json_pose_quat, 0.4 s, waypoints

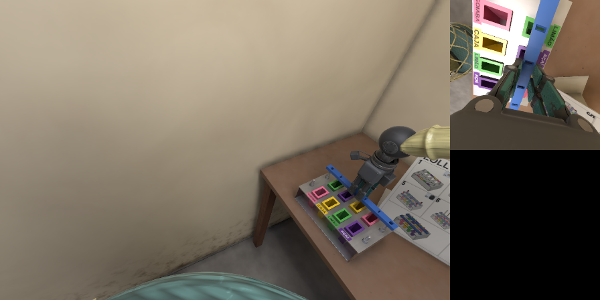R 694 -245 153, 0 1 -100, 74 -67 0, 21. Base. Camera 127 29 779, 66 26 -71, 37 -93 0
{"arm": {"position": [0.694, -0.245, 0.153], "rotation": [0.004, -0.915, -0.405, -0.002], "gripper": 0.021}, "base": [0.000, 0.000, 0.000]}

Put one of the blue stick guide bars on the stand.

{"arm": {"position": [0.694, -0.245, 0.151], "rotation": [0.003, -0.915, -0.404, -0.002], "gripper": 0.011}}
